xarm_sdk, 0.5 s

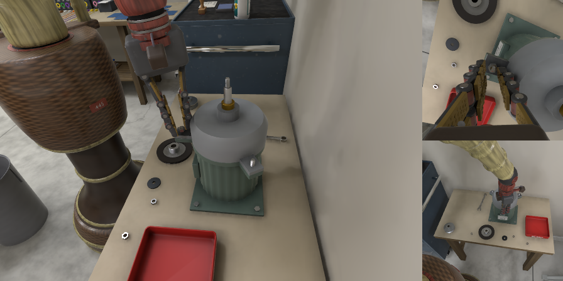R 599 -41 910, 8 4 -100, 64 76 9, 20. Camera 881 -315 1191, -45 60 -66, 83 55 -6
arm.set_servo_cartesian([598.7, -40.5, 910.0, 175.1, 2.1, 139.6])
arm.set_gripper_position(129)

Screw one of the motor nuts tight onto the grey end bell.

arm.set_servo_cartesian([594.8, -35.5, 902.4, 176.4, 3.6, 159.7])
arm.set_gripper_position(61)
